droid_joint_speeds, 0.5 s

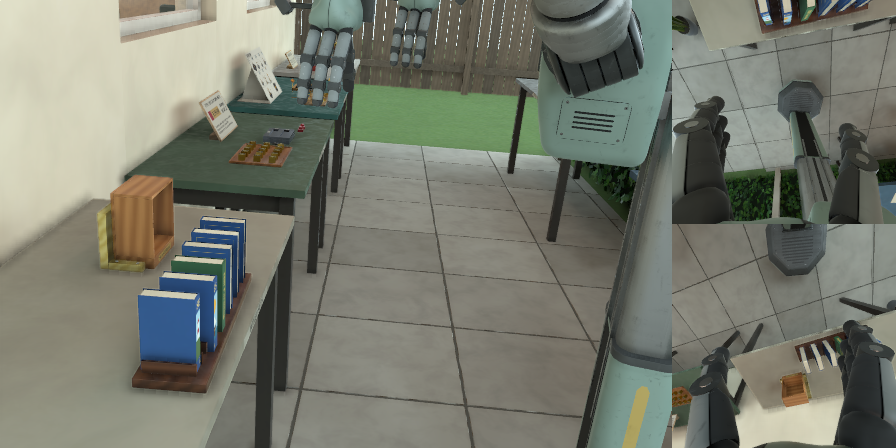R joints 152 34 -116 126 -69 46 90, 385 -144 543, 0 0 -100, 0 100 0, 126, tips 0 -75 145, 23 74 147, 0 74 147, -23 74 147. L joints 153 40 -129 122 -72 41 -108, 429 229 521, 0 0 -100, 0 -100 0, 126, tips 0 76 145, 23 -74 147, 0 -74 147, -23 -74 147. Torso joints 921. Base. Camera 119 1202 682, 27 -90 -35, -95 -31 6

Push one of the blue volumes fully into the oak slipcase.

[-0.01, 0.01, -0.03, -0.02, -0.01, -0.01, -0.04, 0.00, 0.000, 0.000, 0.000, 0.000, 0.000, 0.000, 0.000, 0.000, 0.000, 0.000, 0.000, 0.000, -0.03, -0.03, 0.00, -0.04, 0.01, 0.00, 0.00, 0.00, 0.000, 0.000, 0.000, 0.000, 0.000, 0.000, 0.000, 0.000, 0.000, 0.000, 0.000, 0.000, 0.000, 0.061, -0.050, 0.039]
